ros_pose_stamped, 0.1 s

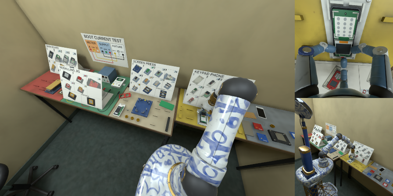R 555 -153 18, 8 0 -100, 48 88 4, 35, tips 0 -30 133, 22 13 133, -18 10 130. Base. Camera 14 171 727, 62 17 -77, 27 -96 0
pose: {position: {x: 0.5555, y: -0.1534, z: 0.0185}, orientation: {x: 0.248, y: 0.968, z: 0.010, w: 0.037}}
gripper: {position: 0.0348}
thumb: {thumb_x: 0.0000, thumb_y: -0.0299, thumb_z: 0.1330}
index: {index_x: 0.0225, index_y: 0.0133, index_z: 0.1329}
middle: {middle_x: -0.0175, middle_y: 0.0100, middle_z: 0.1304}
base: {forward: 0.0000, left: 0.0000, turn_left: 0.000}

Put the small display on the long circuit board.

pose: {position: {x: 0.5556, y: -0.1534, z: 0.0172}, orientation: {x: 0.248, y: 0.968, z: 0.010, w: 0.038}}
gripper: {position: 0.0199}
thumb: {thumb_x: 0.0000, thumb_y: -0.0284, thumb_z: 0.1325}
index: {index_x: 0.0205, index_y: 0.0108, index_z: 0.1319}
middle: {middle_x: -0.0179, middle_y: 0.0105, middle_z: 0.1302}
